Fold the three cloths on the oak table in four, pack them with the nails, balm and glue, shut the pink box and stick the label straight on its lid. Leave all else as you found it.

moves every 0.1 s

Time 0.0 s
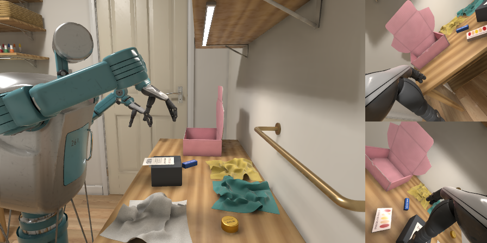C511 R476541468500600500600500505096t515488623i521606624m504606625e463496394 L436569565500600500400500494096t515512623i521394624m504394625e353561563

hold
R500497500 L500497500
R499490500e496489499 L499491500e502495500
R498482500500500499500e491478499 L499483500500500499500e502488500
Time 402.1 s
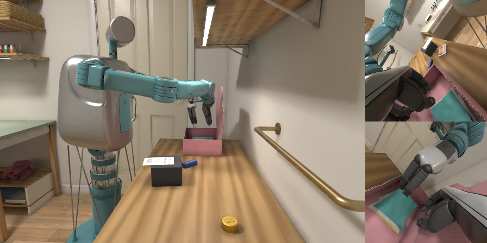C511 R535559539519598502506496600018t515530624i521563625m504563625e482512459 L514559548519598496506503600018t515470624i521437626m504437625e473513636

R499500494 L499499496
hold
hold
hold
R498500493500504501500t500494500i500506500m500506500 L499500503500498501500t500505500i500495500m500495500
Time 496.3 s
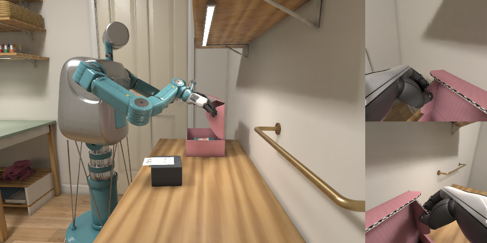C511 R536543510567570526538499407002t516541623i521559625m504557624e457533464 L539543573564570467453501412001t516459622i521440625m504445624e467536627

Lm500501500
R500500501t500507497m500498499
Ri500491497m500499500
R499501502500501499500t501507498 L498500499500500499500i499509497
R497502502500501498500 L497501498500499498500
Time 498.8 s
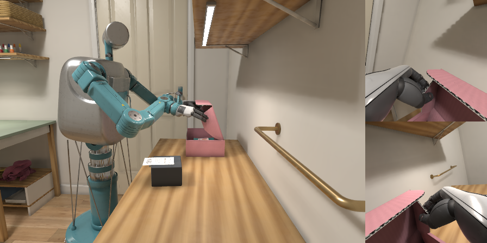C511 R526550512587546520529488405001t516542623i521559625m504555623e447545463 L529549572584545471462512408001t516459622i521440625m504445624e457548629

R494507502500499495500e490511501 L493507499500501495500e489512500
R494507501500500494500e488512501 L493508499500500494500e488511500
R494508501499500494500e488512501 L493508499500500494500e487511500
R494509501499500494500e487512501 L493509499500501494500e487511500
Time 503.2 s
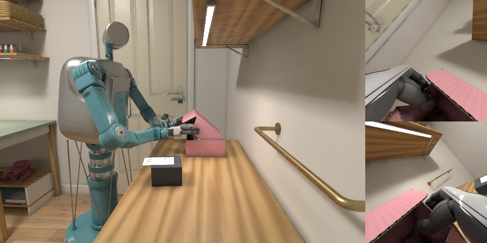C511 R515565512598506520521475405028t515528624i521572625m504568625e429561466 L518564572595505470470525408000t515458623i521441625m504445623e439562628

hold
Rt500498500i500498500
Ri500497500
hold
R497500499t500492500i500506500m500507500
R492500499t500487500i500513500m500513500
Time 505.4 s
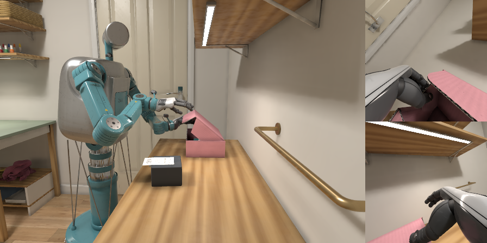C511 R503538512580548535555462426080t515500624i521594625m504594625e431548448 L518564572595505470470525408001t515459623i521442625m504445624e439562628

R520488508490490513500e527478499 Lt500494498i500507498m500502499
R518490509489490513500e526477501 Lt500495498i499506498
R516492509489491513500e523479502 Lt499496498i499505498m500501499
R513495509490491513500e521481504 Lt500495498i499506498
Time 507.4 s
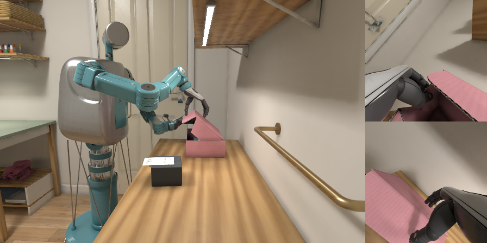C511 R516548530493600500600507495080t515500624i521594625m504594625e464520468 L518564572595505470470525408000t516459623i521442625m504446624e439562628

R499511500 Lt500495498i500506498
Lt500493498i499507498m500502499
hold
Lt500494498i499506498
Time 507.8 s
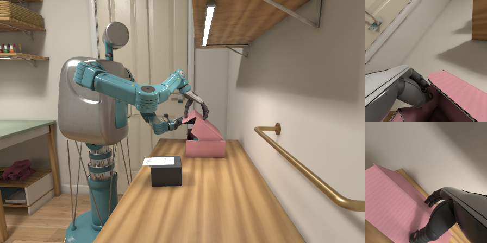C511 R516550530492600500600508495080t515500624i521594625m504594625e464521468 L518564572595505470470525408000t516459623i521442626m504446624e439562628

Li500506498
Lt500496499i500504499m500501500
Lt500499500i500501500
Lt500501500i500499500m500499500
Lt500501500i500499500m500499500
Lt500502500i500498500m500498500
Lt500503500i500498500m500497500
L500500501t500506500i500495499m500494500
Lt500512500i500490499m500488500
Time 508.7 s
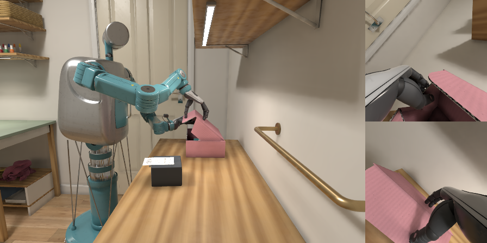C511 R516550530492600500600508495080t515500624i521594625m504594625e464521468 L518565572595505470469525408011t516465624i521437625m504440624e439562628

Lt500517501i500487500m500485501
Lm500488501
hold
Rt500499500
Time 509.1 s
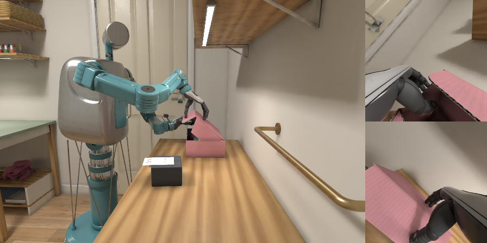C511 R516550530492600500600508495080t515499624i521594625m504594625e464521468 L518565572595505470469525408039t515480625i521426626m504426625e439562629

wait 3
Rt500501500
L499500501
L498500502
L497500502
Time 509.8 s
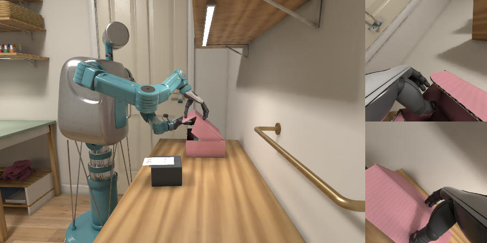C511 R516550530492600500600508495080t515499624i521594625m504594625e464521468 L518565573595505470469525408039t515480625i521426626m504426625e438562629

L494500501
L489499501
Rt501501501 L481499506
L474499513e480505515
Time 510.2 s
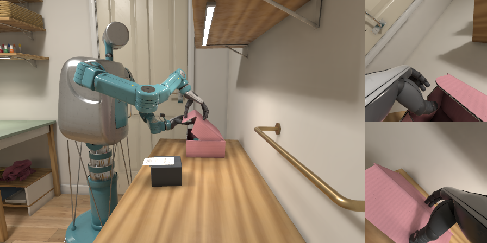C511 R516550530492600500600508495080t515499624i521594625m504594625e464521468 L512564575595506470469525408039t515480625i521426626m504426625e436563631

L473497518e477504519
L475496521e481500523
L481494525500500500500e487495526
L487493528500500502500e489491529
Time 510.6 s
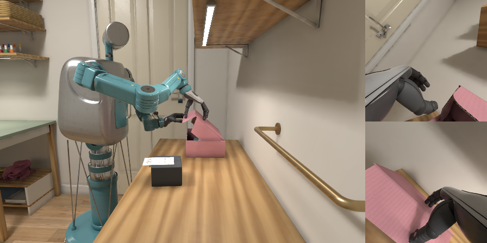C511 R516550530492600500600508495080t515499625i521594625m504594625e464521468 L502562584595506470469525408039t515480625i521426626m504426625e428563641

L493490530501500506500e492486531
Rt500500499 L497488530501500509500e494483531
L499488528501500510500e496482529
L501490524501501508500e498484525
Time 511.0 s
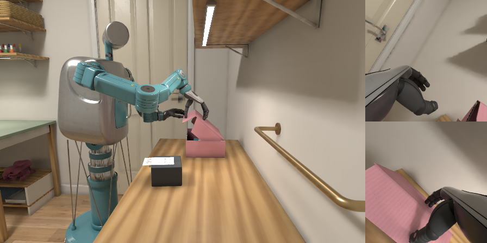C511 R516550530492600500600508495080t515500624i521594625m504594625e464521468 L500559595594517469466522409039t515480625i521426626m504426625e425557654

L501492518501501506500e499487519
L501494512500500504500e499490512
L501496507
hold
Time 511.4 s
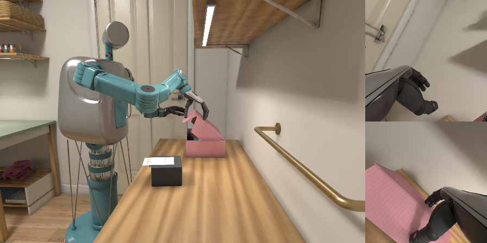C511 R516550530492600500600508495080t515499624i521594625m504594625e464521468 L501556601592523468464520409039t515480625i521426626m504426625e424552660

hold
hold
hold
R500502500500500498500t500502500m500494500
R500505500500500495500m500488500
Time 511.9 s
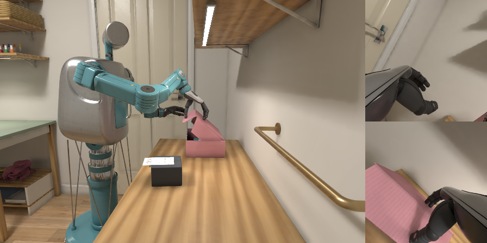C511 R516550530495600500600505495079t515499624i521594625m504593625e464521468 L501556601592523469464520409039t515480625i521426626m504426625e424552660

R500507500499500491500t500504500i500499500m500500501
R499508500499500487500t500509501i500495500m500500501
R499509499499500485500m500502500
R499510499500500484500t500509500i500495500m500498499
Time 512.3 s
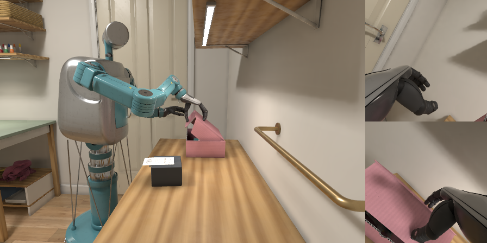C511 R516554530513599499599487495069t515506625i521590625m504591626e461525465 L501556601592523469464520409039t515480625i521426626m504426625e424552660

R499510500500500484500t500507500i500496500m500497499e492510491
R499510500499500485500t500506500i500496500m500496500e493509492
R499510500499500486500t500506500i500495500m500496500e493510494
R499510500499500487500t500506500i500496500m500496500
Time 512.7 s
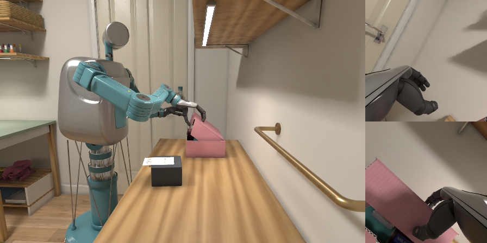C511 R516557530534594498594466496059t515512624i521585625m504586625e458529462 L501556601592523469464520409039t515480625i521426626m504426625e424552660

R498509500500500490500i500496500m500496500
R498507500500500493500t500505500i500496500m500496500
R498507499500500495500t501505500i500495500 L500500500
R499506499500500496500t501506500m500497500
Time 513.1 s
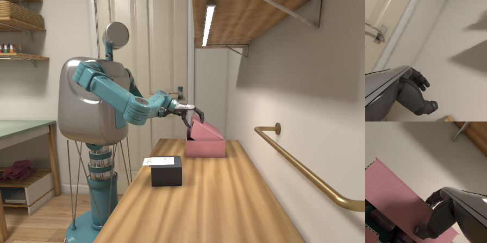C511 R515559530543590498590457496054t515514624i521583625m504583625e456533460 L501556601592523469464520409039t515480625i521426626m504426625e424552660

R499504499m500497500
R499503500500500499500i500496500m500497500
Ri500495500
hold
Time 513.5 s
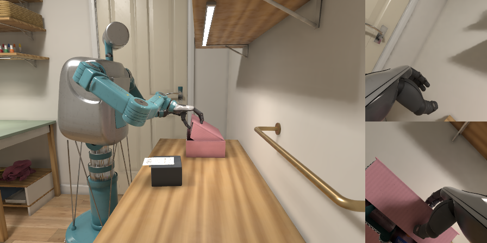C511 R515560530544590498590456496053t515515625i521582625m504583625e455534460 L501556601592523469464520409039t515480625i521426626m504426625e424552660

hold
R500503500499500499500
R499504500499500498500
R498507500500501496500t500506500
R497509500500500495500
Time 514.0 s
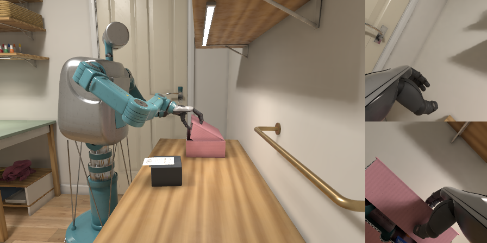C511 R515561530547588498588453496053t515515625i521582625m504582625e454535460 L501556601592523469464520409039t515480625i521426626m504426625e424552660

R496509500500500495500t500506499
R497509500500500495500i500496500
R497509500500500495500t500503500i500497500
R497510500499500495500t501502500i500498500
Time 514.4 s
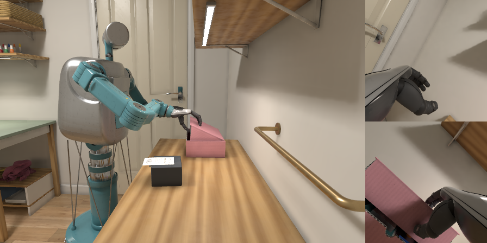C511 R514564530554584498584446496052t515515624i521582626m504583625e452538460 L501556601592523469464520409039t515480625i521426626m504426625e424552660

R498509500499500496500t501501500m500498500
R498506500500500497500t500503500
R499505499t500505500i500497500
R500504499500500499500t501507499i500496499
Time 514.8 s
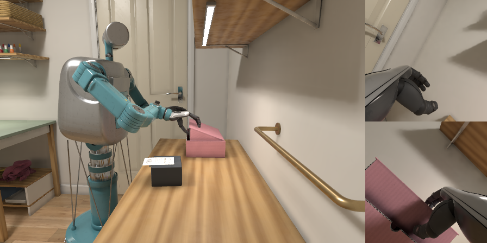C511 R513566530558581497581442497054t515514625i521583626m504583626e450540460 L501556601592523469464520409039t515480625i521426626m504426625e424552660

Rm500497499
hold
Rt500505499i500495500
R500501500
hold
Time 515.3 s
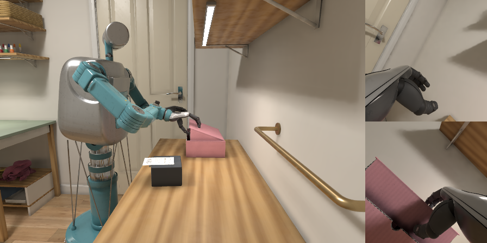C511 R513567530559581497581441497052t515515624i521582625m504583625e450540460 L501556601592523469464520409039t515480625i521426626m504426625e424552660

R500501500500501502500t500504500i500496500e503496501
R500500500500501506500
R499498500500500510500t500503500
R499498500501500512500i500497500m500498500
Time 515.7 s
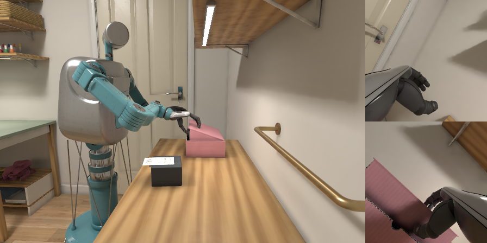C511 R512567530552585497585448496053t515515624i521582625m504583625e452538460 L501556601592523469464520409039t515480625i521426626m504426625e424552660

R499498500501500514500t500504500
R498499500501500515500t500506500i500496500m500497500
R497501500501500514500
R497503500501500513500i499496500m500495499
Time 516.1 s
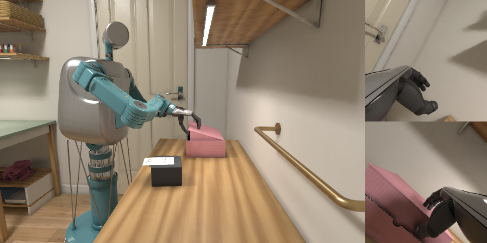C511 R511567530534594498594466496050t515517625i521581625m504583625e454536461 L501556601592523469464520409039t515480625i521426626m504426625e424552660

R497504500500500511500i499495500m500495500
R496506500500500509500i500497500e504496501
R496507500501500507500t500498500m500498500
R496509500501500506500t500493500i501502500m500499500
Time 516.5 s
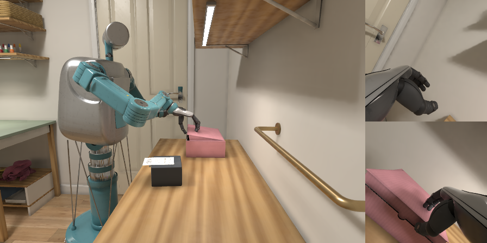C511 R509569530522597499597478496044t515520624i521578625m504581625e455534461 L501556601592523469464520409039t515480625i521426626m504426625e424552660

R497508500500500504500i500503500
R498506500
R500503500500500501500i500501500
hold
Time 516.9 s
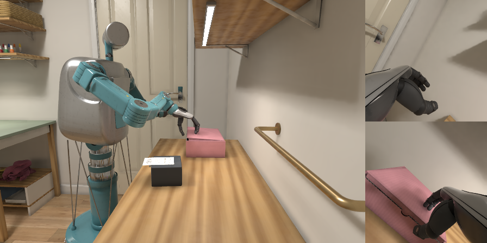C511 R508571530518598499598482496052t515514624i521580625m504581625e455535461 L501556601592523469464520409039t515480625i521426626m504426625e424552660

R500501500m500498500
R500500500
hold
R500502500m500497500
R500504500
R500506500
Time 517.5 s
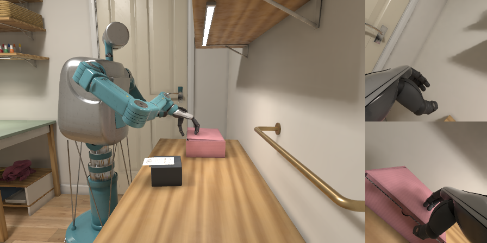C511 R508572530518598499598482496052t515513624i521580625m504580625e454535461 L501556601592523469464520409039t515480625i521426626m504426625e424552660

R500506500
R500506500
R500505500
R500504500
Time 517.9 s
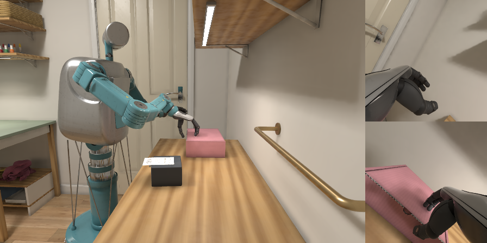C511 R508574530518598499598482496052t515513624i521580625m504580625e454536461 L501556601592523469464520409039t515480625i521426626m504426625e424552660

R500504500
Rm500499500
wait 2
R500500500t500504500i500496500m500496500
R500499500t500505500i500495500m500495500
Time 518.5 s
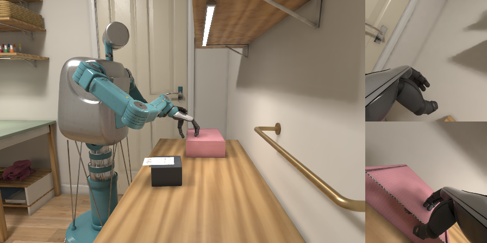C511 R508575530518598499598482496052t515513624i521580625m504580625e454536461 L501556601592523469464520409039t515480625i521426626m504426625e424552660

R500496500t500505500i500495500
R500493500i500498500m500499500
R499488500t500511498i500493499m500497499
R497485500t501519496i499488498m500494499
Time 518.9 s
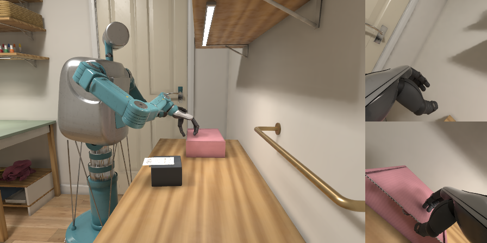C511 R508572530517598499598483496039t515521624i521574625m504575625e454536461 L501556601592523469464520409039t515480625i521426626m504426625e424552660

R495481500t500501500i500499500m500499500
R494480500t499491502i500505501
R494482500t499489502
R495485501e505492500
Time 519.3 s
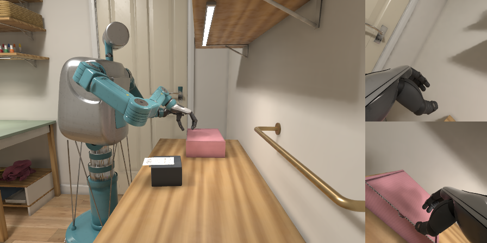C511 R505564530518598499598482496038t515521624i521573625m504574625e456533461 L501556601592523469464520409039t515480625i521426626m504426625e424552660

R497491501
hold
hold
hold
B498496500
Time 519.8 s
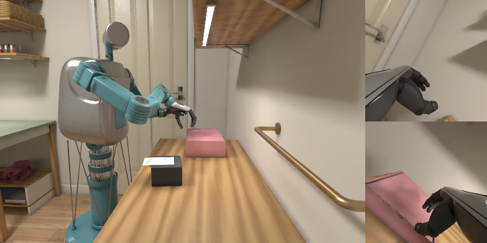C511 R504562531517598499598483496039t515520624i521574625m504574625e457532461 L501556601592523469464520409039t515480625i521426626m504426625e424552660

B493486500
R499500498 B486472500
B481460500
B478454499
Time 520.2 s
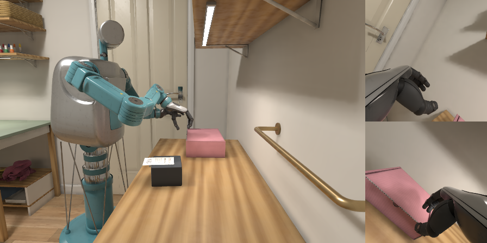C511 R498562520517598499598483496039t515520624i521574625m504574625e451532451 L495556590592523469464520409039t515480625i521426626m504426625e418552649

B479456499
R500500501 B482464500
B488477500
hold
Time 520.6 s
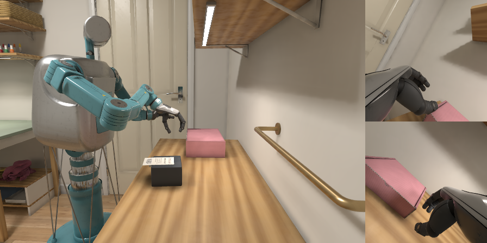C511 R490562505518598499598482496039t515520624i521574625m504574625e441532435 L486556575592523469464520409039t515480625i521426626m504426625e410553634

hold
Rt500501500i500499500 B500500500
R499500497500500497500t500506500i500495500m500496500
R496500492500500492500t500505500
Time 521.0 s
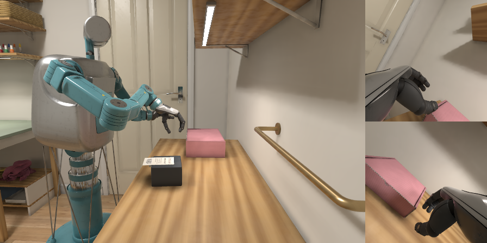C511 R489562504519598499598481496036t515521624i521572625m504573625e441532434 L486556574592523468464520409039t515480625i521426626m504426625e410552633

R494502491499499488500t500505500i500495500m500496500
R492503491499499485500t500503500i500496500m500496500
R489503487500499483500t500503500m500499500
R488503485500499483500t501511497i500493498m500497499
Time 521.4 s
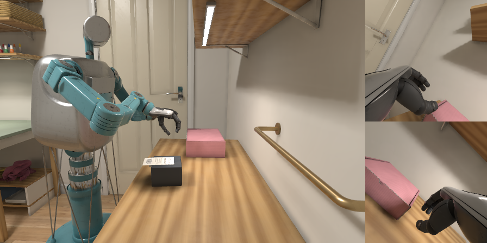C511 R487562499539592499592461497026t515527624i521566625m504568625e435535428 L486556574592523468464520409039t515480625i521426626m504426625e410552633

R488503485499499483500t500502500i500498500m500499500
R488504485499499483500t501507499i500495499m500497500e481505482
R487505484500499484500t500495502i500503501m500499501e480504482
R486505483500499484500e478505483
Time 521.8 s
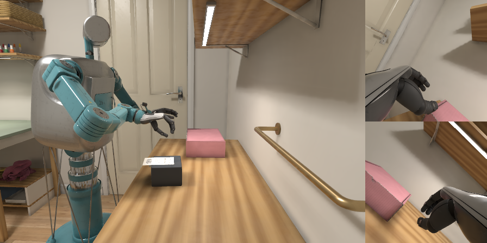C511 R483563493558582499582442498016t516533623i521562625m504566625e427538420 L486556574592523468464520409039t515480625i521426626m504426625e409552633

R485505482499499483500t499495501i500504501e477505483
R484505481499499483500e476504484
R482506480500499483500e476503485
R480507480500499483500
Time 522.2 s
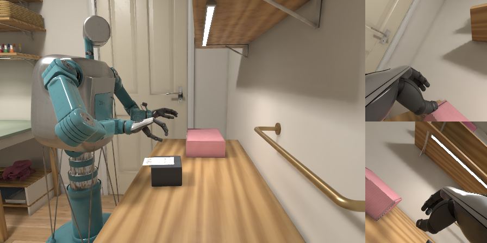C511 R476565485578563500563422500024t515528625i521566626m504566625e417539413 L486556574592523468464520409039t515480625i521426626m504426625e409552633

R478508479500499483500
R476508478500498483500
R476508476500498482500
R477509475501499482500
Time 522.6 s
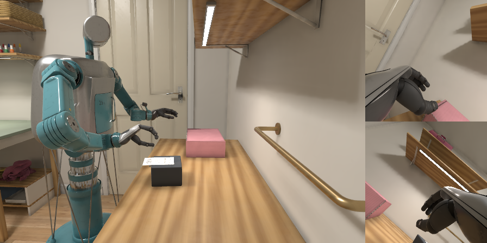C511 R467567475591542502542409501024t515528625i521566626m504566625e407540408 L486556574592523468464520409039t515480625i521426626m504426625e409552633

R479510475501499483500
R481511474500499484500e491501497
R483511471500499486500e490500497
R485512469500499488500e483502496
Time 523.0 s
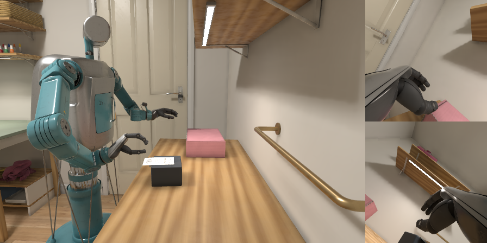C511 R459570466597522504522402501024t515528625i521566626m504566625e401540406 L486556574592523468464520409039t515480625i521426626m504426625e409552633

R487514467500500490500e479504497
R489515468501500491500e480505499
R493513470501500493500e483505500
R497512474500500495500e488505500
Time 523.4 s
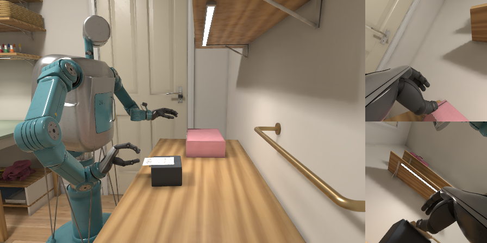C511 R454576452600507506507400500024t515528625i521566626m504566625e393542405 L486556574592523468464520409039t515480625i521426626m504426625e409552633

R502508480e493503500
R505505487500501499500e496502501
R504502494
R502501498
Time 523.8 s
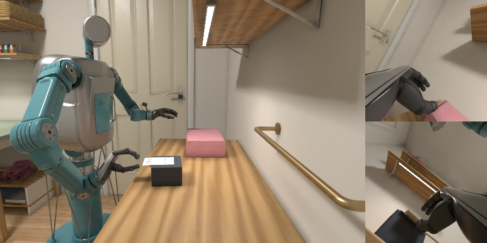C511 R455578445600504505504400501024t515528625i521566626m504566625e391543405 L486556574592523468464520409039t515480625i521426626m504426625e409552633

hold
hold
hold
R502500500
R504500500
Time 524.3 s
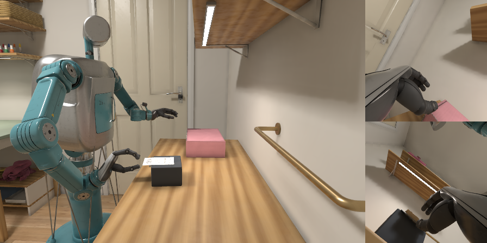C511 R455579444600504505504400500024t515528625i521566626m504566625e391543405 L486556574592523468464520409039t515480625i521426626m504426625e409552633

R507500501
R509500501
R510500500
R509500500
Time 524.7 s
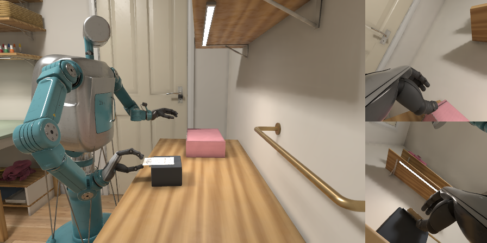C511 R459579445600504505504400500024t515528625i521566626m504566625e392543406 L486556574592523468464520409039t515480625i521426626m504426625e409552633

R509500500
R509500501
R508500501
R507500500
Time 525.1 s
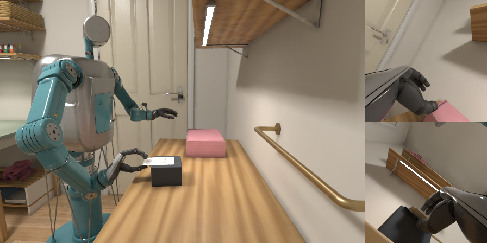C511 R462579445600504505504400500024t515528625i521566626m504566625e394544406 L486556574592523468464520409039t515480625i521426626m504426625e409552633

R506500500
R504500500
R502500500
hold
hold
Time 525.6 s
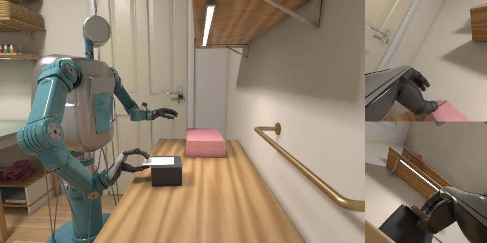C511 R464579445600504505504400500024t515528625i521566626m504566625e394544407 L486556574592523468464520409039t515480625i521426626m504426625e409552633

Rt500504500i500496500m500497500
Rt500507500i500494500m500495500
Ri500494500m500495500
Rt500506500i500494500m500494500
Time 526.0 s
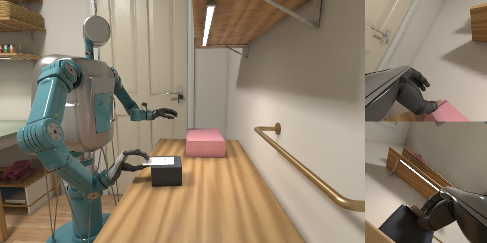C511 R464579445600504505504400500012t515534625i521560626m504561626e394544407 L486556574592523468464520409039t515480625i521426626m504426625e409552633

Rt500505500i500494500m500494500
Rt500505500i500494500m500494500
Rt500505500i500493500m500494500
Rt500506500m500494500
